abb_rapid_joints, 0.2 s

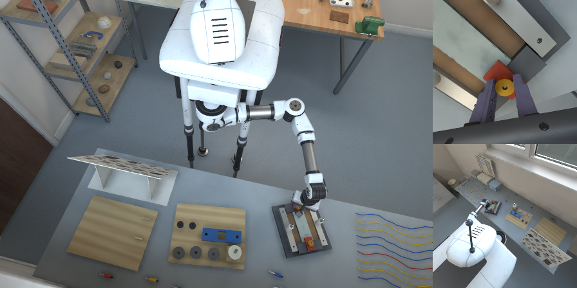R joints -113 95 100 96 86 78 29, 464 482 69, 1 0 -100, -21 -98 0, 24. Torso joints 674. Base. Camera 888 141 1284, -48 -8 -87, -22 98 3
MoveAbsJ [-112.7,94.8,100.5,96.4,85.8,78.4,29.1], vmax, fine, tool0;
g_MoveTo 24.5;
Set_torso [674.3];
Set_base [0.0,0.0,0.0];

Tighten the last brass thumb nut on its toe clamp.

MoveAbsJ [-112.8,94.5,100.3,96.6,86.4,78.8,59.4], vmax, fine, tool0;
g_MoveTo 0.3;
